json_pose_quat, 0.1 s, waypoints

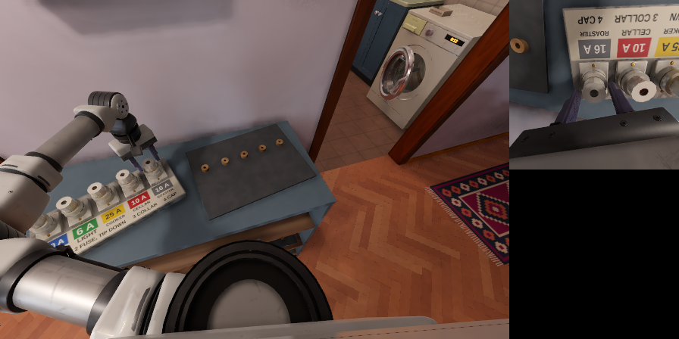R 689 324 894, 1 0 -100, -71 71 0, 52. Base. Camera 244 -4 1424, 60 -4 -80, -6 -100 0
{"arm": {"position": [0.689, 0.324, 0.894], "rotation": [0.002, -0.382, 0.924, -0.001], "gripper": 0.052}, "base": [0.000, 0.000, 0.000]}

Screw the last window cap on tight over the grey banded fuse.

{"arm": {"position": [0.653, 0.324, 0.952], "rotation": [-0.002, -0.380, 0.925, 0.001], "gripper": 0.070}}
